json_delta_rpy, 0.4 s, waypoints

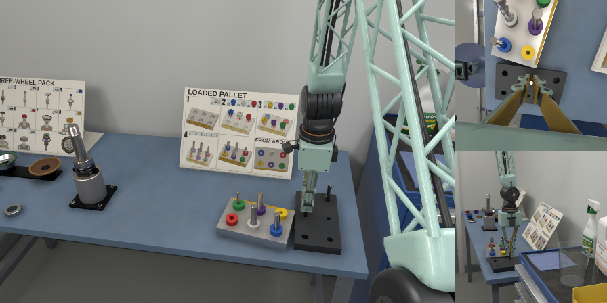R 136 -606 76, 0 0 -100, 0 -100 0, 8. Base. Camera 216 220 816, 16 -81 -56, -98 -17 -2

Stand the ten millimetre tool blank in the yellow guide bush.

{"arm": {"position": {"x": 2.2, "y": 1.3, "z": 50.2}, "rotation": {"roll": -0.1, "pitch": 0.0, "yaw": 0.0}, "grip": 0.00}, "base": {"forward": -0.1, "left": 0.0, "turn_left": 0.0}}
